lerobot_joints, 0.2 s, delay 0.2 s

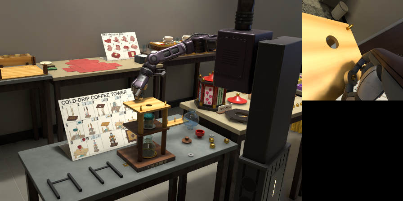R joints 84 18 -104 80 112 -41 -59, 499 77 287, 17 4 -99, -26 97 0, 13, tips 14 22 91, 15 56 92, 5 38 53, -9 36 47, -18 35 43. Torso joints 793. Base. Camera -463 1128 777, 61 -72 -33, -76 -65 3
{"j1.pos": 83.6, "j2.pos": 17.9, "j3.pos": -104.4, "j4.pos": 80.4, "j5.pos": 112.3, "j6.pos": -41.5, "j7.pos": -59.2, "grip.pos": 16, "thumb_x.pos": 13.9, "thumb_y.pos": 21.5, "thumb_z.pos": 90.5, "index_x.pos": 15.0, "index_y.pos": 56.0, "index_z.pos": 91.8, "middle_x.pos": 5.1, "middle_y.pos": 37.6, "middle_z.pos": 53.0, "ring_x.pos": -8.6, "ring_y.pos": 36.2, "ring_z.pos": 46.8, "little_x.pos": -18.0, "little_y.pos": 34.8, "little_z.pos": 42.9, "t1.pos": 793.5, "forward.pos": 0.0, "left.pos": 0.0, "turn_left.pos": 0.0}

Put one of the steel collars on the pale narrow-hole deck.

{"j1.pos": 82.6, "j2.pos": 17.7, "j3.pos": -104.4, "j4.pos": 79.9, "j5.pos": 111.8, "j6.pos": -41.1, "j7.pos": -59.6, "grip.pos": 0, "thumb_x.pos": 14.1, "thumb_y.pos": 25.8, "thumb_z.pos": 88.3, "index_x.pos": 16.3, "index_y.pos": 47.0, "index_z.pos": 87.8, "middle_x.pos": 5.1, "middle_y.pos": 37.1, "middle_z.pos": 53.4, "ring_x.pos": -8.8, "ring_y.pos": 35.5, "ring_z.pos": 47.0, "little_x.pos": -17.0, "little_y.pos": 34.0, "little_z.pos": 43.7, "t1.pos": 793.4, "forward.pos": 0.0, "left.pos": 0.0, "turn_left.pos": 0.0}
